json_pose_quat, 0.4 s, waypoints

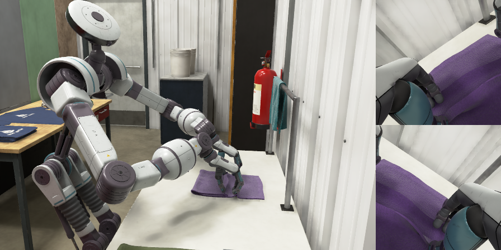R 723 -79 834, 8 0 -100, 100 2 8, 26, tips 22 35 153, 30 81 154, 6 81 154. L 718 120 833, 7 0 -100, -100 -2 -7, 26, tips 22 -35 153, 30 -80 154, 6 -81 154. Base. Camera 739 -1475 1502, -14 96 -26, 99 15 0
{"right": {"position": [0.723, -0.079, 0.834], "rotation": [0.026, 0.701, 0.712, 0.028], "gripper": 0.026, "thumb": [0.022, 0.035, 0.153], "index": [0.030, 0.081, 0.154], "middle": [0.006, 0.081, 0.154]}, "left": {"position": [0.718, 0.120, 0.833], "rotation": [0.025, -0.712, 0.701, -0.023], "gripper": 0.026, "thumb": [0.022, -0.035, 0.153], "index": [0.030, -0.080, 0.154], "middle": [0.006, -0.081, 0.154]}, "base": [0.000, 0.000, 0.000]}

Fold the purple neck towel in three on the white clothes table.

{"right": {"position": [0.743, -0.077, 0.846], "rotation": [0.018, 0.701, 0.713, 0.021], "gripper": 0.043, "thumb": [0.022, 0.025, 0.153], "index": [0.030, 0.091, 0.154], "middle": [0.006, 0.091, 0.154]}, "left": {"position": [0.738, 0.122, 0.845], "rotation": [0.018, -0.712, 0.701, -0.017], "gripper": 0.039, "thumb": [0.021, -0.026, 0.153], "index": [0.030, -0.090, 0.154], "middle": [0.006, -0.091, 0.155]}}
